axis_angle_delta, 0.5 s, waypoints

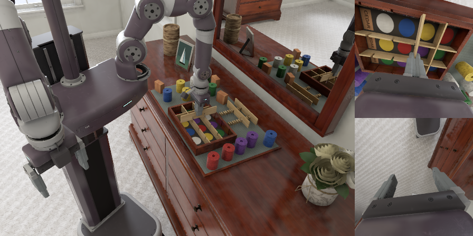R 318 -262 361, 0 0 -100, 0 100 0, 94. L 228 410 93, 0 0 -100, -91 42 0, 3. Base. Camera 761 -384 877, -48 58 -65, 76 65 2

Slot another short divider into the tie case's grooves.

right position: 0.1 0.0 0.0; rotation: 0.61 0.79 -0.02 0.1
left position: 0.0 -0.1 -0.4; rotation: 0.80 0.58 -0.15 0.1; gripper: 0.0
base: 0.0 0.0 0.0
